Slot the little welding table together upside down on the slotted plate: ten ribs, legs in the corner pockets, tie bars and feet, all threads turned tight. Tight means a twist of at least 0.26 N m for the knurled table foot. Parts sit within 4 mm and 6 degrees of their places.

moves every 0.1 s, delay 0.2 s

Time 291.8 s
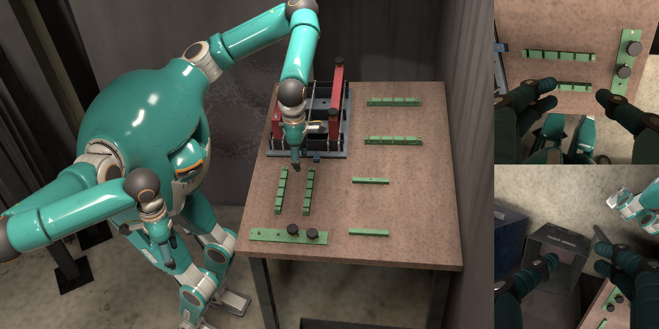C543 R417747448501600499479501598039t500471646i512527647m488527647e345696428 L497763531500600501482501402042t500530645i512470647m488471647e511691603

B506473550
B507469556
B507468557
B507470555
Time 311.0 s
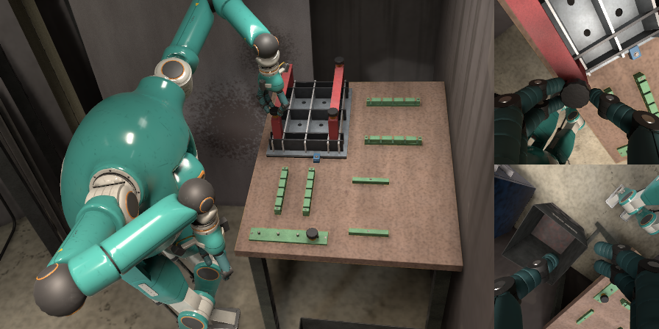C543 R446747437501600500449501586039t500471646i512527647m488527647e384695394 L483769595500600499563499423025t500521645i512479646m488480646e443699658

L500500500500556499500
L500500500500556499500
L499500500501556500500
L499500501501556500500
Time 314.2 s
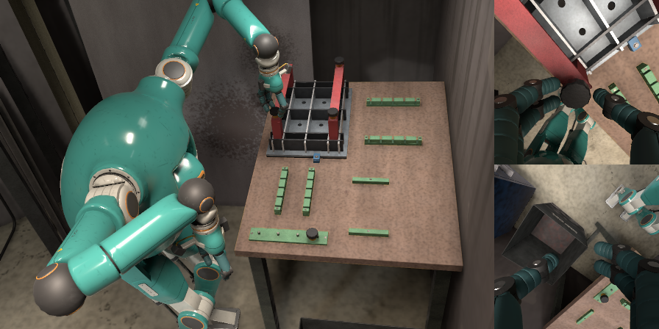C543 R446747437501600500449501586039t500471646i512527647m488527647e384695394 L483769595500600499568499426036t500527645i512474647m488474647e443699658

L500500501500445500500
L500500501500445500500
L500500500499445500500
L500500500499445500500
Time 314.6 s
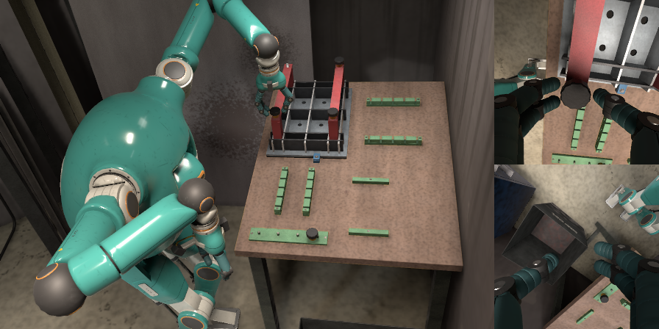C543 R446747437501600500449501586039t500471646i512527647m488527647e384695394 L483769595500600499600500501036t500527645i512474647m488474647e443700658

L500500501500445500500
L500500501500445500500
L500500501500444500500
L499500500500444500500
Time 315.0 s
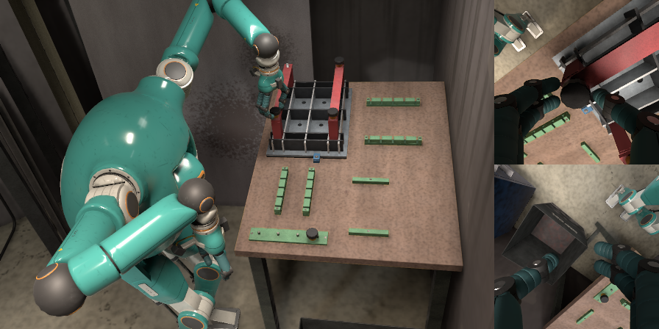C543 R446747437501600500449501586039t500471646i512527647m488527647e384695394 L483769596500600499574500567036t500527645i512474647m488474647e442699658

L499500500500445500500
L500500500500449500500
L500500500500467500500
hold
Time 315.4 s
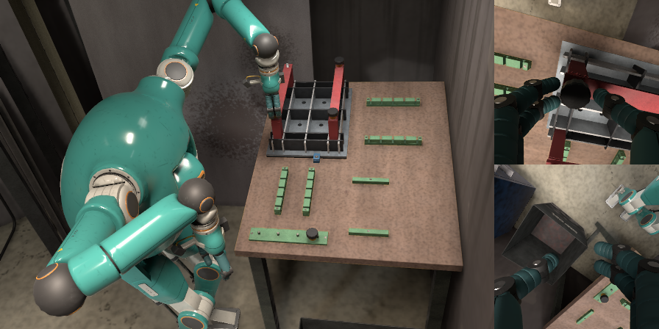C543 R446747437501600500449501586039t500471646i512527647m488527647e384695394 L483769596500600499491501600036t500527645i512474647m488474647e442699658

hold
Lt500496500i500504500m500504500
Lt500495500i500505500m500505500
Li500505500m500505500
Lt500497499i500503499m500503499
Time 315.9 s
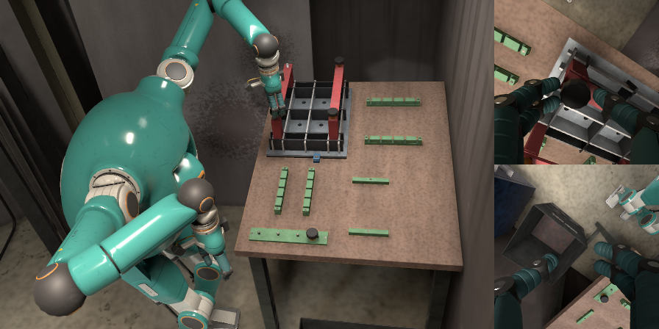C543 R446747437501600500449501586039t500471646i512527647m488527647e384695394 L483769596500600499472501596035t500526645i512475647m488475647e442700658

Lt500485495i500511497m500511497
Lt500475489i500519493m500518493
Lt500474488i500520492m500520492
Lt500476490i500519493m500519493
Lt500479491i500518494m500517494
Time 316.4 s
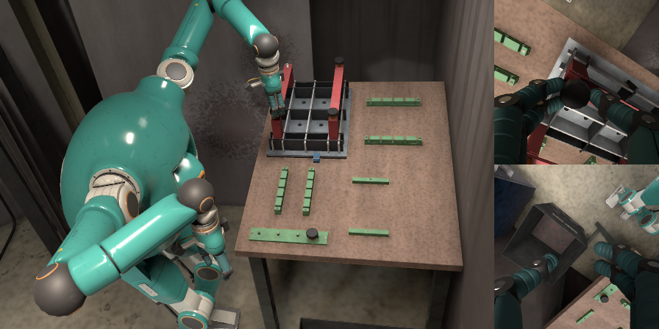C543 R446747437501600500449501586039t500471646i512527647m488527647e384695394 L483769596500600499472501596025t500521645i512479646m488479646e442700658

Lt500480492i500517495
Lt500481492i500516495m500516495
L500499500500503500500t500482493i500515495m500515495
L500499500500523500500m500514495
L501500500500544500500t500483494i500514495m500514496
L501500500500553500500m500513496
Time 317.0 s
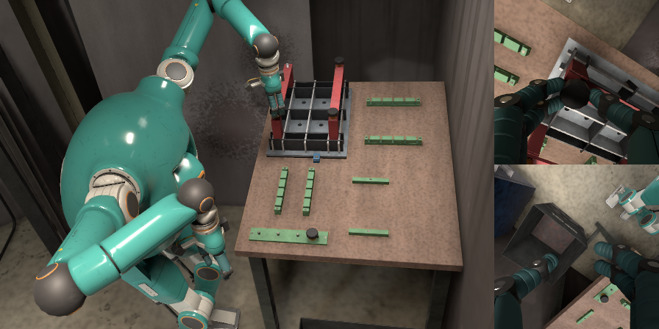C543 R446747437501600500449501586039t500471646i512527647m488527647e384695394 L483769596500600499474501597024t500521645i512479646m488480646e442700658

L500500500500555500500t500484494
L500500499501556500500i500513496m500512496
L500500499501556500500t500485494i500512496
L500500499500555500500t500485495m500511497
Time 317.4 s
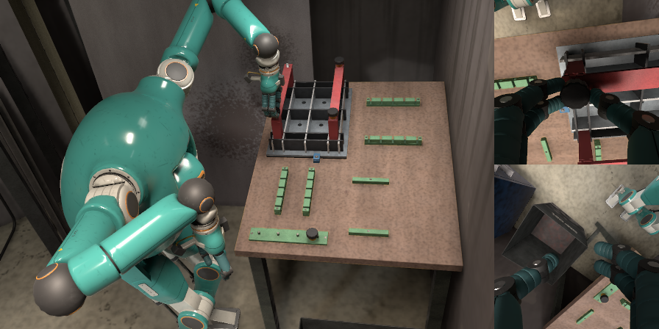C543 R446747437501600500449501586039t500471646i512527647m488527647e384695394 L483769596500600499535501594024t500521645i512479646m488480646e442700658

L500500499500555500500t500486495
L500500499500556500500
L500500499500556500500
L500500500500556500500i500511497m500510497
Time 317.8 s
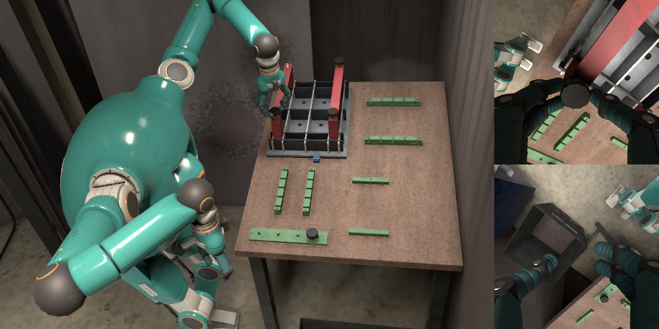C543 R446747437501600500449501586039t500471646i512527647m488527647e384695394 L483769595500600499593500537025t500521645i512479646m488480646e443700658

L499500500501556500500
L499500499501555500500t500487496
L499500499500555500500i500510497
L499500500500556500500m500509497
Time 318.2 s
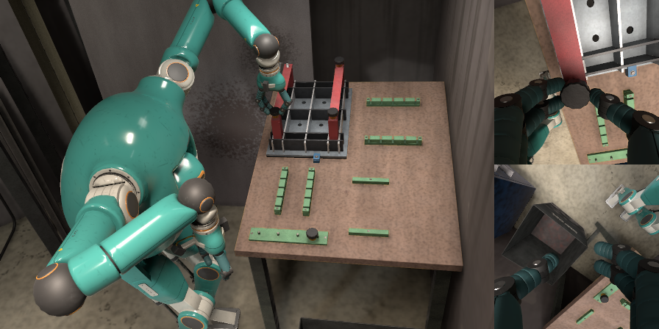C543 R446747437501600500449501586039t500471646i512527647m488527647e384695394 L483769595500600499584499446025t500521645i512479647m488480646e443700658

L499500500500556500500
L499500500500556500500t500488496
L500500501500556500500t500489496i500509497m500508497
L500500501500556500500
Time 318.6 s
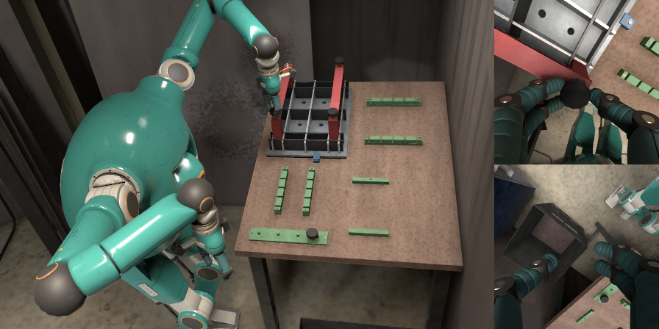C543 R446747437501600500449501586039t500471646i512527647m488527647e384695394 L483769595500600499517499401025t500521645i512479647m488480646e443700658

L499500500500556500500
L499500500500555500500
L500500501500555500500t500488496i500510497m500510498
L500500501500556500500t500487495i500511496m500510497
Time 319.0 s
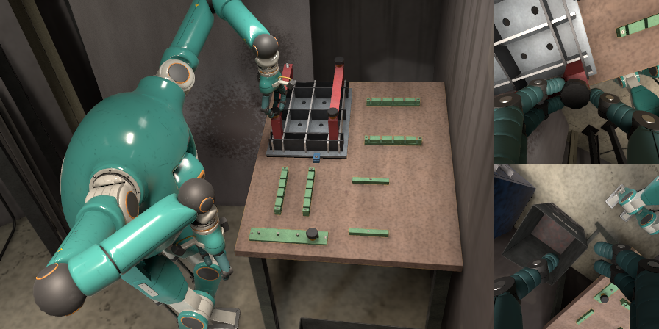C543 R446747437501600500449501586039t500471646i512527647m488527647e384695394 L483769595500600499437500422025t500522645i512479647m488479646e443700658

L500500501501556500500
L500500501501556500500
L500500501500556500500t500490497i500508498m500507498
L500500501500556500500t500497499i500503499m500503499
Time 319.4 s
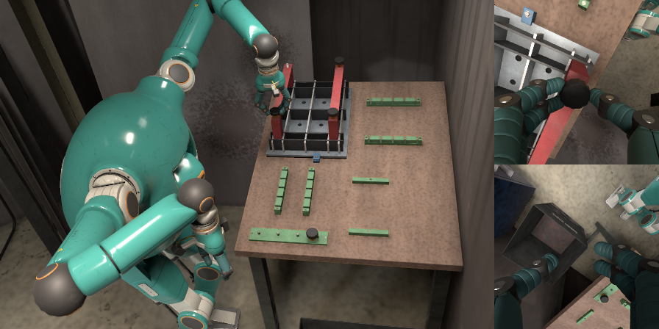C543 R446747437501600500449501586039t500471646i512527647m488527647e384695394 L483769596500600499400500493025t500521645i512479646m488480646e442700658

L501500500500552500500t500501500i500499500m500499500
L501500500500532500500t500502500i500498500m500498500
L500500500500506500500t500503500i500497500m500497500
L500500500500477500500t500503500i500497500m500496500
